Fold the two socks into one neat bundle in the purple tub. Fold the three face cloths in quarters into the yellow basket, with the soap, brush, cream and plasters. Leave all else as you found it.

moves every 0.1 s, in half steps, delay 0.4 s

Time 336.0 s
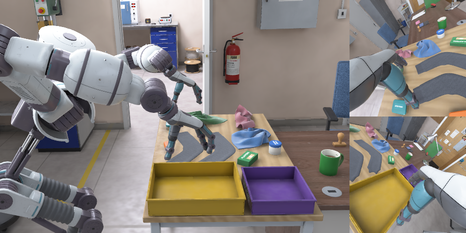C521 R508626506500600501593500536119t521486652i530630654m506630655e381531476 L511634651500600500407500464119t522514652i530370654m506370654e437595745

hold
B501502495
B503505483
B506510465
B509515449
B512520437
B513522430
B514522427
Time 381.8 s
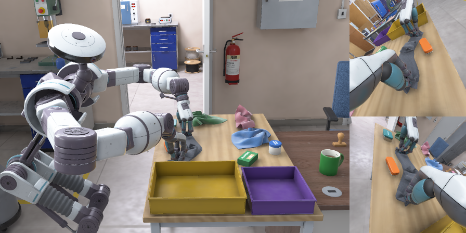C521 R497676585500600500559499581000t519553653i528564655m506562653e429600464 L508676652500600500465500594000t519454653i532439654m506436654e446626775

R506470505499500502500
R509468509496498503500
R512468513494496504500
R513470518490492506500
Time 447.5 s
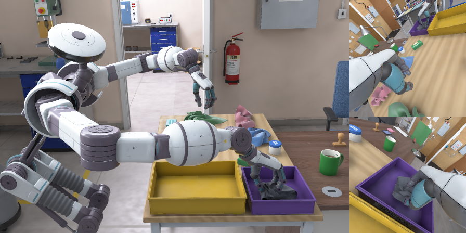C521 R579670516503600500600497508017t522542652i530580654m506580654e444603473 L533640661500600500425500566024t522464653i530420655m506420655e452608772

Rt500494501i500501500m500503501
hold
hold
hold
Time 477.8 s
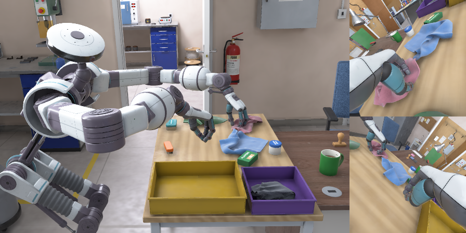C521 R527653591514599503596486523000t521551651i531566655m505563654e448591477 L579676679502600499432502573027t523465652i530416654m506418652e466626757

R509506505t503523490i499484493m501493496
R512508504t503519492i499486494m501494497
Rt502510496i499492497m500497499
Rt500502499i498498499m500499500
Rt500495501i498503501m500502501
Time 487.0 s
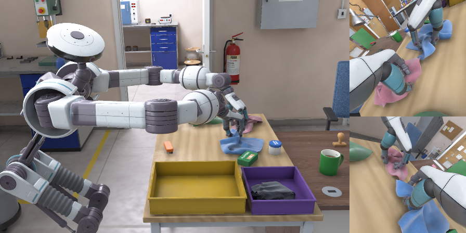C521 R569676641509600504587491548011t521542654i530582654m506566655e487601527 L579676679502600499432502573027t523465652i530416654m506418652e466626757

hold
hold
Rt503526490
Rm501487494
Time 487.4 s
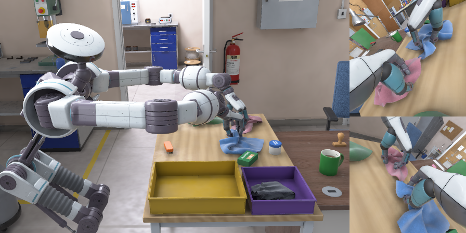C521 R569676641508600504587491548003t522547653i530576653m505566655e487601527 L579676679502600499432502573027t523465652i530416654m506418652e466626757

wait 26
L502544510
L502548510
hold
L503550508
L503552508
hold
L502554510
hold
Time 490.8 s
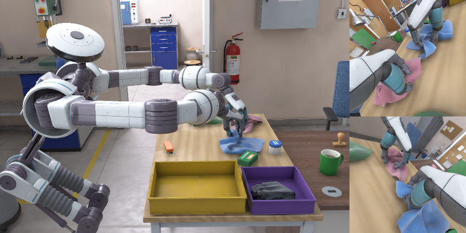C521 R569676641509600504587491548003t522547652i530576653m505566655e487602527 L579677679503600499432502573027t523465652i530416654m506418652e466626757

hold
R508508502
R504508500
R503508499
R501506498
R502502496
R500500496
R501500494
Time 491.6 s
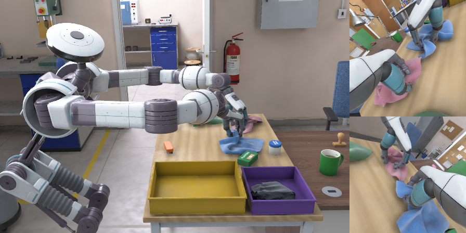C521 R569675641508600504587491548003t522547652i530575653m505566655e487601526 L579677679503600499432502573027t523465652i530416654m506418652e466626757

R501502494
R501502494
R499504493
R499504493
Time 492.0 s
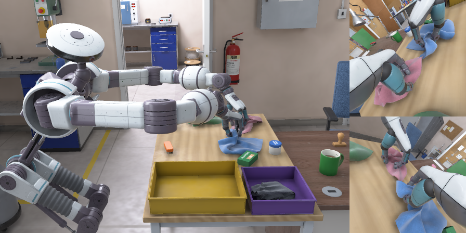C521 R567674639508600504587491548003t522547652i530575653m505566655e487601525 L579677679503600499432502573027t523465652i530416654m506418652e466626757

R498506495i499488496
R498506495
R499506493
R500506491t503526490i500488496
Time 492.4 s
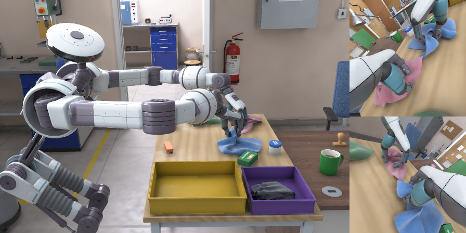C521 R566673637508600504588491548003t522547652i530575653m505566655e486600522 L579677679503600499432502573027t523465652i530416654m506418652e466626757

R499506493
R498506495m502486494
R498506495
R499506493e493492487
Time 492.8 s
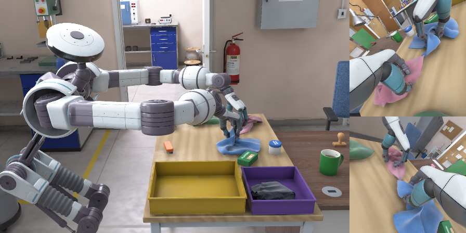C521 R564673636508600504587491548003t522547652i529575653m505566655e485600520 L579677679503600499432502573027t523465652i530416654m506418652e466626757

R499506493t503526489
R499506493
R497508492
R497508492
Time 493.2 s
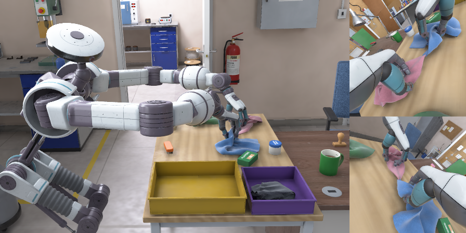C521 R563673634508600504587491548003t522547653i530575653m505566656e484600518 L579677679503600499432502573027t523465652i530416654m506418652e466626757

R499508493
R499506493
R499506493
R499506493
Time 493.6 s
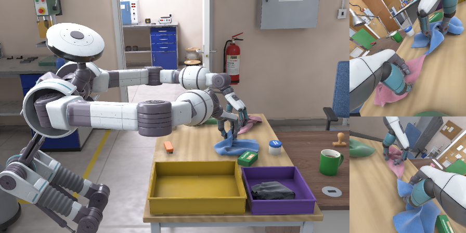C521 R561673632508600504587491548003t522547653i530575653m505566656e482599516 L579677679503600499432502573027t523465652i530416654m506418652e466626757

R498508490
R498508490
R498506490i500487495
R497506492
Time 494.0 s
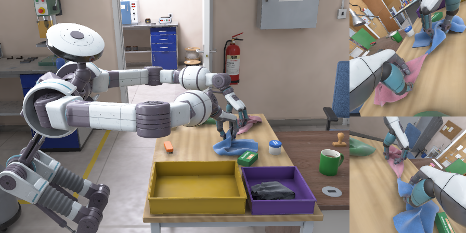C521 R559672630508600504587491548003t522547653i530575653m505566656e481599514 L579677679503600499432502573027t523465652i530416654m506418652e466626757

R497506492
R497508492
R498508490
R498508490
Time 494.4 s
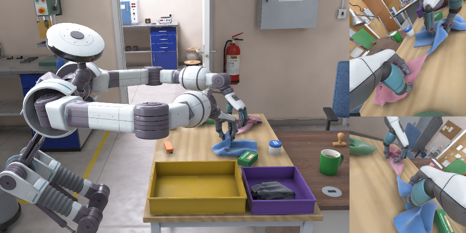C521 R558672628508600504588491547002t523548653i530575653m505566656e480599512 L579677679503600499432502573027t523465652i530416654m506418652e466626757

R498506490e491492487
R497506492e491492487
R497506492e494496490
R497510492e493500487
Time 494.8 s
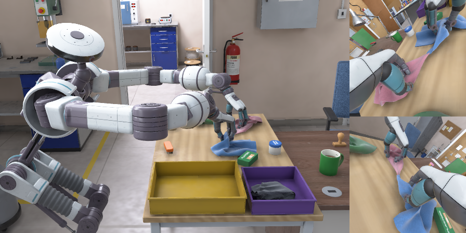C521 R556672627508600504588491547002t523548653i530576653m505566656e479600510 L579677679502600499432502573027t523465652i530416654m506418652e466626757

R502508492e494496490
hold
hold
hold
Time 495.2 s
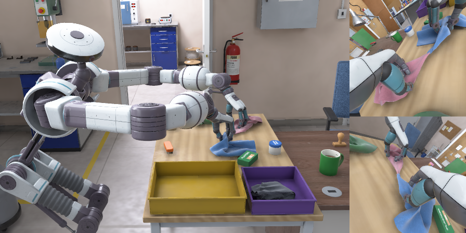C521 R555672625508600504588491547002t524549652i530577653m505566656e478599508 L579677679503600499432502573027t523465652i530416654m506418652e466626757

hold
R503508495
R502508492
R498508490
R499508488
R497506487
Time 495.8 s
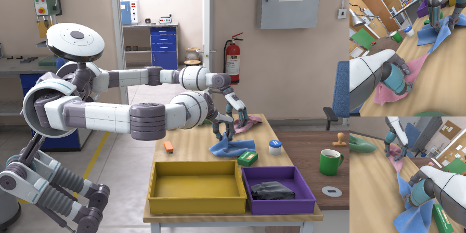C521 R554672625508600504588491547002t524549652i530577653m505566656e478598508 L579677679502600499432502573027t523465652i530416654m506418652e466626757

R497506487
R497506487
R497508487
R498508486
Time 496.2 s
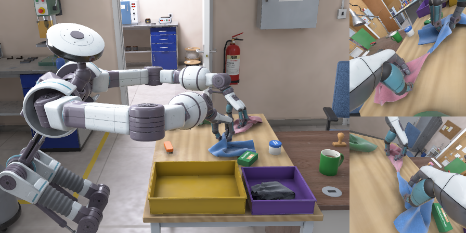C521 R553672623508600504588491547001t526550652i530578654m505566656e476598506 L579677679502600499432502573027t523465652i530416654m506418652e466626757

R498506486
R498506486
R497506487t497521491
R497508485
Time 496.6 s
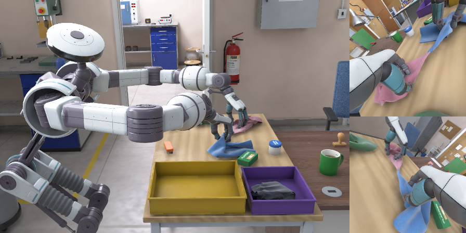C521 R552672622508600504588491547000t527552652i530580654m505565656e475599504 L579677679502600499432502573027t523465652i530416654m506418652e466626757

R497506483
R497506483
R499506484
R500506487i499478494
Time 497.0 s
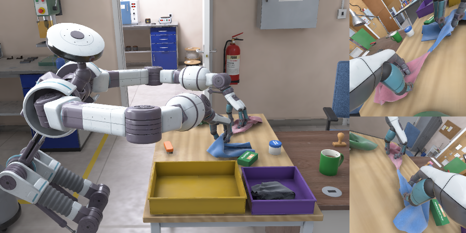C521 R551672620508600504588491547000t529554651i530582654m505565656e474599502 L579677679502600499432502573027t523465652i530416654m506418652e466626757

R501506489
hold
hold
hold
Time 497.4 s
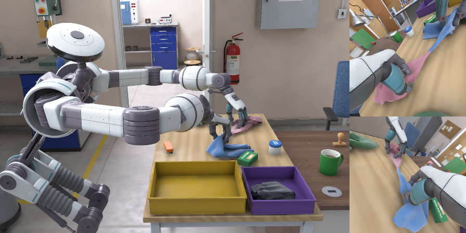C521 R550672618508600504588491547000t531557650i530584655m505563655e473599501 L579677679502600499432502573027t522464652i530416654m506418652e466626757

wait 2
R503508490
R500508487
R498506486
R497506483
R496506482
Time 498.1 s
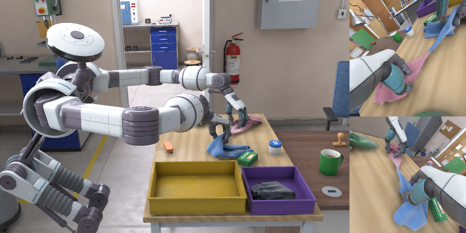C521 R549672618508600504588491547000t531559650i529585656m505563655e473599500 L579677679502600499432502573027t522465652i530416654m506418652e466626757

R497508480m501490495e488494485
R497506479
R497506479
R496504478
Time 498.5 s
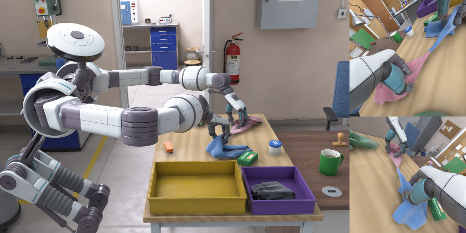C521 R548672616508600504587491548000t533560649i529586656m506562654e471599499 L579677679502600499432502573026t523464652i530417654m506418652e466626757

R495506479i500474492
R496506478
R496506478
R497506479t490508496i501472492
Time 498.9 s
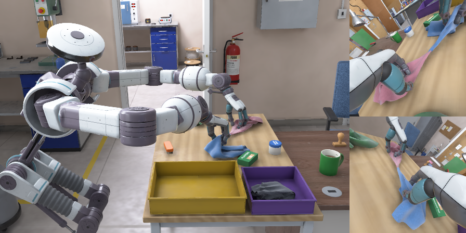C521 R547672614508600504588491548000t534562648i529588656m506560654e470598497 L579677679502600499432503573025t523463652i531417654m506418652e466626757

R497506480
R500506482
hold
hold
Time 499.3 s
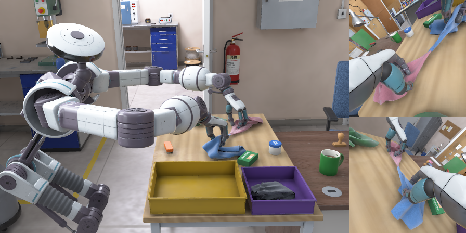C521 R546672613508600504587491548000t536566646i528589656m506557653e469598495 L579677679502600498432503574024t523462652i531417654m507418652e466626757

hold
R505504491
R510502494
R514502498
R519500503
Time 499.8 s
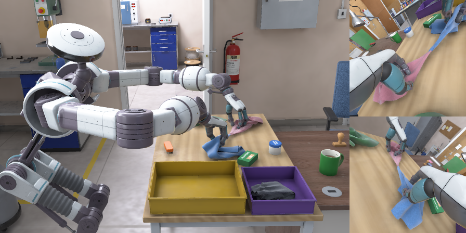C521 R545672612508600504587491548000t537566646i529589656m506557652e468598495 L579677678502600498433503574024t524462652i531417654m507418652e466626757

R522500509
R526500515e511490514
R527500518
R528498521
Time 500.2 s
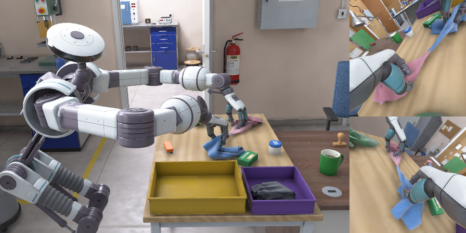C521 R548671614508600503588491547000t536566646i529588656m506556652e470598497 L579677678502600498432503574024t524462652i531417654m507418652e466626757

R528498523
R530500524
R530500524
R529500526
